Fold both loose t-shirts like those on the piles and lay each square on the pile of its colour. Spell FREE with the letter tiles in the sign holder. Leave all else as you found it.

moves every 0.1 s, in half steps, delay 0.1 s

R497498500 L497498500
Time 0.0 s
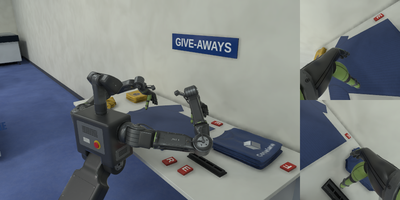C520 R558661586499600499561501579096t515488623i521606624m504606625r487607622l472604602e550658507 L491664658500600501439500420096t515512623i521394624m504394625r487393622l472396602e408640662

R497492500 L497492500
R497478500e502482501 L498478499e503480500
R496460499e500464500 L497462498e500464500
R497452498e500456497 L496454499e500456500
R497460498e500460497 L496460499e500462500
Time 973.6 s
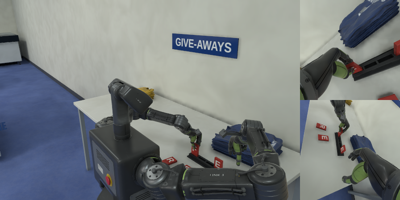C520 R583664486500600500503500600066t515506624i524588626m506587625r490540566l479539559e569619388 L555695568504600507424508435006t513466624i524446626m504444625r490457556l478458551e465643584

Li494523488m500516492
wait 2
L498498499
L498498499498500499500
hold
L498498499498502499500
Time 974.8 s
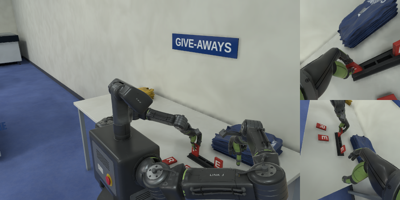C520 R583664486500600500502500600066t515506624i524588626m506587625r490540566l479539559e569619388 L555696568506600505424507436006t513466624i524447626m505444625r490457556l478458551e464644584

L497502500t507463482i494524488
L498502503497500498500
hold
hold
hold
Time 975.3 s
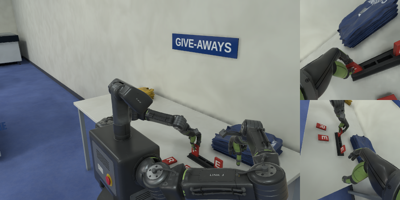C520 R583664486500600500502500600066t515506624i524588626m506587625r490540566l479539559e569619388 L555697568507600503424507435006t514466624i523446626m505444625r490457556l478458551e463645584

L498500499
L497502500
L497504500498500499500
L497504500
L497504500498500499500
L497504500
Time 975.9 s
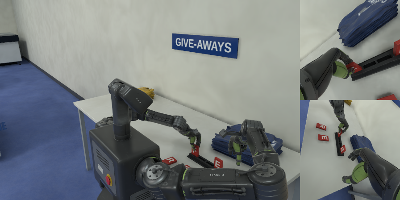C520 R583664486500600500503500600066t515506624i524588626m506587625r490540566l479539559e569619388 L554698568508600502424507435006t514466624i523446626m505444625r490457556l478458551e462645585

L497504500498500499500
L497504500
L496504502
hold
hold
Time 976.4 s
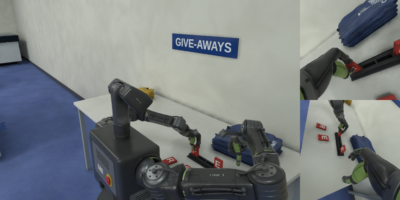C520 R583664486500600500503500600066t515506624i524588626m506587625r490540566l479539559e569619388 L554699568509600501424507435006t514466624i523446626m505444625r490457556l478458551e462646585

hold
L497500500
L497498500
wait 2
Lt505471488i496519491m500513493
Lt501490497i499507498m501504498
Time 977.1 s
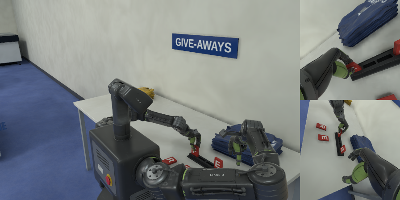C520 R583664486500600500502500600066t515506624i524588626m506587625r490540566l479539559e569619388 L554699568508600501424507435006t514466624i523446626m505444625r490457556l478458551e462646585

Lt500501500i500499500m500499500
Lt500503500i500497500m500497500
Lt500504500i500494500m499495500
L497498500t501514499i500482499m500483500r500502503l501502503
Lt501510500i500484499m501488500r500504505l500501503
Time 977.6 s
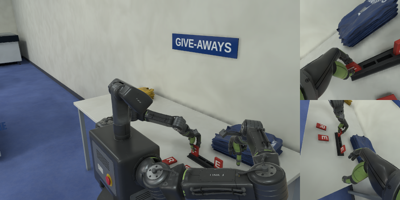C520 R583664486500600500502500600066t515506624i524588626m506587625r490540566l479539559e569619388 L554699568508600501424507435013t514470625i523443626m504441625r490457556l478458551e462646585

Lt501505500i500491499m502493500r500501505l501502505
Lr500500503l500501503
Lr500500502
Lt500499500r500500502l500500502
Lr500500502
Lr500500502
Lr500500502l501500502
